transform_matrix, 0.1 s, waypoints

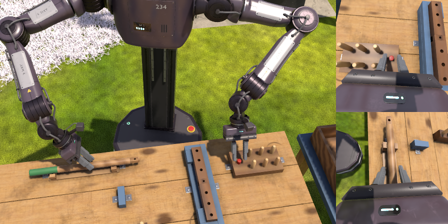R 536 -182 44, 14 60 -79, 91 23 34, 37. L 462 359 60, 59 13 -80, 22 -98 0, 28. Camera 1174 151 1250, -60 -5 -80, -10 99 1
right matrix: -0.388 0.911 0.137 0.536 0.763 0.234 0.602 -0.182 0.516 0.338 -0.787 0.044; gripper: 0.037
left matrix: 0.780 0.217 0.586 0.462 0.174 -0.976 0.130 0.359 0.601 0.001 -0.799 0.060; gripper: 0.028

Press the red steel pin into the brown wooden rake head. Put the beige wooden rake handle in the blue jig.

right matrix: -0.388 0.911 0.141 0.540 0.765 0.233 0.600 -0.181 0.514 0.340 -0.787 0.033
left matrix: 0.778 0.217 0.589 0.467 0.174 -0.976 0.130 0.360 0.604 0.001 -0.797 0.045
